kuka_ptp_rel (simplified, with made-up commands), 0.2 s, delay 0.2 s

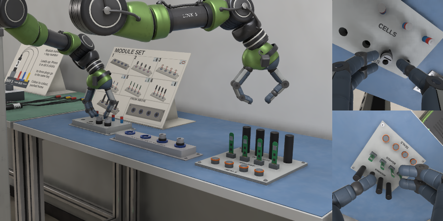R joints 20 -3 100 -18 -61 -152, 471 -396 183, 0 0 -100, -71 71 0, 32, tips 0 -25 129, 12 24 131, -12 24 131. L joints 12 2 74 42 -70 91, 478 236 60, 0 0 -100, 43 -90 0, 29, tips 0 23 146, 12 -23 147, -12 -23 147. Torso joints 836. Base. Camera -533 -1002 388, 72 66 -20, 68 -73 2

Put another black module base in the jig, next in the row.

R: GRIP(32.7)
L: PTP_REL {A1 0.02, A2 0.33, A3 -0.64, A4 0.01, A5 -0.21, A6 -0.53}
L: GRIP(28.7)
